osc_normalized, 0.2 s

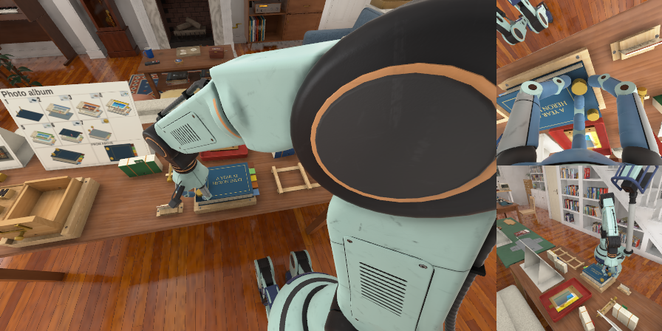R 320 309 921, -1 0 -100, 78 62 -1, 32, tips 0 -24 146, 21 12 146, -21 12 147. Base. Head -10 55. Camera 49 197 1421, 57 -10 -82, -17 -98 0

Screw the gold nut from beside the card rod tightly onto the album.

[0.000, 0.000, 0.000, 0.002, 0.007, 0.699, 0.55, 0.000, 0.000, 0.000, 0.000, 0.000, 0.000, 0.000, 0.000, 0.000, 0.000, 0.000, 0.000, 0.000, 0.000]
